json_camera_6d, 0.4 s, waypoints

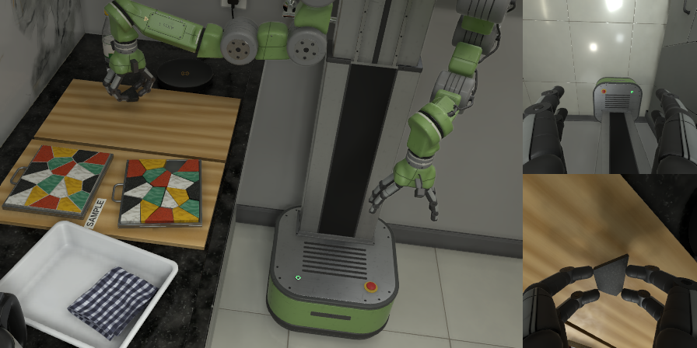R -373 -224 1611, -8 75 66, 80 -35 48, 40, tips 18 -28 131, 18 28 130, -18 23 131, -18 -22 131. L 347 82 1384, -7 75 66, -99 -12 4, 126, tips 18 74 147, 18 -74 147, -18 -74 147, -18 74 147. Base. Camera 978, 7 -75 -66
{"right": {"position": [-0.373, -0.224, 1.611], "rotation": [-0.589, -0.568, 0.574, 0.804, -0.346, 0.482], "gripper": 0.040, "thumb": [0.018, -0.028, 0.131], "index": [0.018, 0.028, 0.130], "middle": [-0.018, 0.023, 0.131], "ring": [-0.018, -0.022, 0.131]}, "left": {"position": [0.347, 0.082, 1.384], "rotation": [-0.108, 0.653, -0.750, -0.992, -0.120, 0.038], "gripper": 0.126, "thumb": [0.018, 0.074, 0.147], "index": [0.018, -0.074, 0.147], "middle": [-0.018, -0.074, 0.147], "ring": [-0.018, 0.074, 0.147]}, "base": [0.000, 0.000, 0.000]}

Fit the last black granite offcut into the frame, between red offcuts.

{"right": {"position": [-0.296, -0.132, 1.513], "rotation": [-0.148, -0.662, 0.735, 0.986, -0.043, 0.160], "gripper": 0.025, "thumb": [0.018, -0.024, 0.129], "index": [0.018, 0.022, 0.128], "middle": [-0.018, 0.017, 0.128], "ring": [-0.018, -0.016, 0.128]}, "left": {"position": [0.347, 0.082, 1.384], "rotation": [-0.108, 0.654, -0.749, -0.992, -0.120, 0.038], "gripper": 0.126, "thumb": [0.018, 0.074, 0.147], "index": [0.018, -0.074, 0.147], "middle": [-0.018, -0.074, 0.147], "ring": [-0.018, 0.074, 0.147]}, "base": [0.000, 0.000, 0.000]}
